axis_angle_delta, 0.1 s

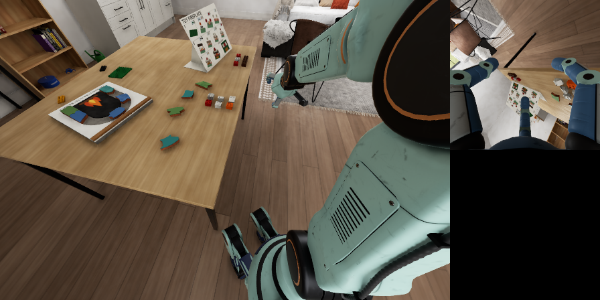R 484 -276 152, 59 -41 -70, 34 91 -26, 94, tips 0 -55 146, 47 28 147, -47 27 146. Base. Head -26 54. Camera 73 178 522, 52 -26 -81, -44 -90 0

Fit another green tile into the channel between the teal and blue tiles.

position: 0.1 0.1 0.0; rotation: 0.50 -0.22 0.84 0.1; gripper: 9.4; thumb: 0.0 0.0 0.0; index: 0.0 0.0 0.0; middle: -0.1 0.1 0.0
base: 2.2 -3.3 6.2
